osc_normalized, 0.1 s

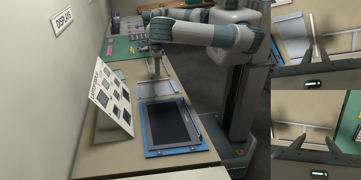R 479 -329 118, 0 0 -100, 0 -100 0, 90. L 469 -39 67, 0 0 -100, 0 -100 0, 30. Base. Camera 620 1050 660, 1 -84 -55, -99 6 -11

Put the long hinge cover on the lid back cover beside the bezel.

[0.000, 0.000, 0.000, 0.000, 0.000, 0.000, -0.40, 0.041, 0.002, -0.044, 0.000, 0.000, 0.000, 0.53, 0.000, 0.000, 0.000]
